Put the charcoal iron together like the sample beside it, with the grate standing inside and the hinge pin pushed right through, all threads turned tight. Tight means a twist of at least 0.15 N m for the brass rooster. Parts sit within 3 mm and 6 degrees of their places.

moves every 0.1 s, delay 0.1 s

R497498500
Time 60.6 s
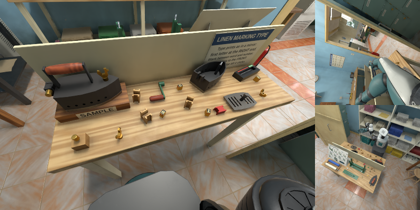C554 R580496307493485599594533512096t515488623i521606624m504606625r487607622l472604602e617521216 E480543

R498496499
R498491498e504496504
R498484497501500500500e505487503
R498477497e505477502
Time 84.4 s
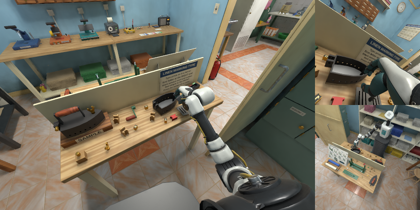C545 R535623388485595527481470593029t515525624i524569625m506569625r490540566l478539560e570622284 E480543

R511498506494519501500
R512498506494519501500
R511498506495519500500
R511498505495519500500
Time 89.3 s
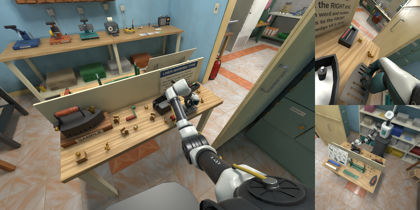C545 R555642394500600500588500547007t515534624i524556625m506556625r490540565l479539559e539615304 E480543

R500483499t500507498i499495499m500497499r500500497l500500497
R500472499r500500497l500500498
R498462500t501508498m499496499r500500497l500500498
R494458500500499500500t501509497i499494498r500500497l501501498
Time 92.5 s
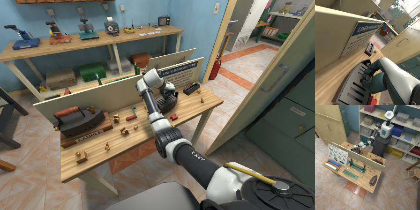C545 R516627399504600503576495565005t515534624i524555626m506556625r490542556l478542551e512605307 E480543

R500498498
hold
hold
R499505499
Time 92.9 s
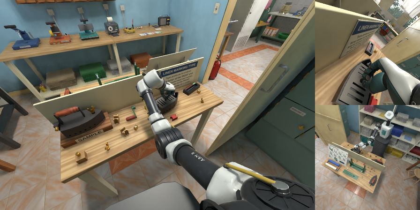C545 R516627399504600504576495565005t515534624i524555626m506556625r490542556l478542551e512606306 E480543

R499513499
R499519498
R499518498
R499515498
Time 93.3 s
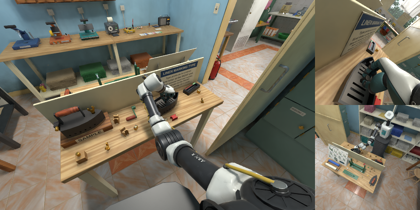C545 R516635399504600503576495564005t515534624i524555626m506556625r490542556l478542551e513607305 E480543

R499511498
R500505499
R500500499
hold
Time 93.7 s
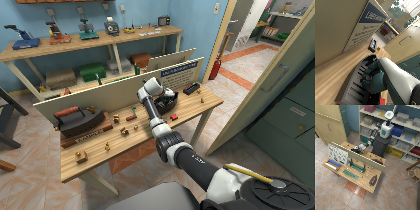C545 R516638399504600504576495565005t515534624i524555626m506556625r490542556l478542551e513608304 E480543

hold
R499498498t500505499i499497499m500499500
Rt501500500i500499500m500499500
Rt500498500i500502500m500502500
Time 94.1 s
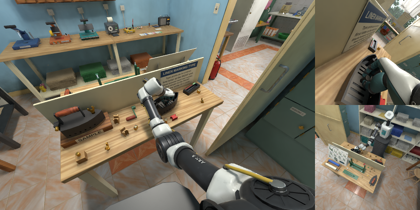C545 R516638399504600504576495564006t515534624i524555626m506556625r490542556l478542551e513608304 E480543

Rt500496500i500505500m500504500
Rt500490499i500516500m500512499r500499502l500499501
Rt500491500i499514500m500512500r500497503l500499504
Rt500496500i499508499m500508500r500499506l500499503
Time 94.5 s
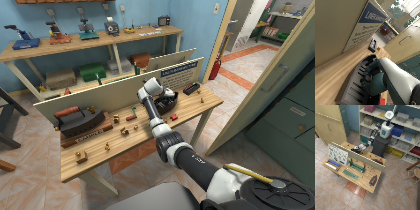C545 R516638399504600504576495564022t515527624i525565626m506564625r490541557l478541552e513608304 E480543

Ri499501499m500502500r500499504l501499505
R499492499i500499499r500500503
R499482499i500499500r500500502l501499504
R498470498r500500502
